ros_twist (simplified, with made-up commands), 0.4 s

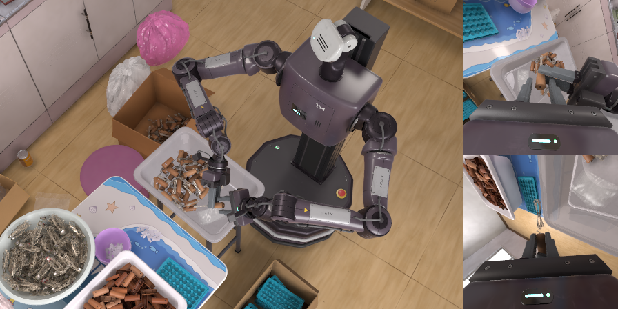R 543 -71 213, 60 40 -69, -76 3 -65, 17. L 533 -41 228, 12 -71 -70, -50 -65 57, 34. Camera 1114 387 1842, -40 -28 -87, -64 77 5

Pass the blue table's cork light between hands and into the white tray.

right_twist: {linear: {x: 0.000, y: 0.000, z: 0.000}, angular: {x: 0.00, y: 0.00, z: 0.00}}
right_gripper: {position: 0.011}
left_twist: {linear: {x: 0.000, y: 0.001, z: 0.001}, angular: {x: 0.02, y: 0.00, z: 0.00}}
left_gripper: {position: 0.013}
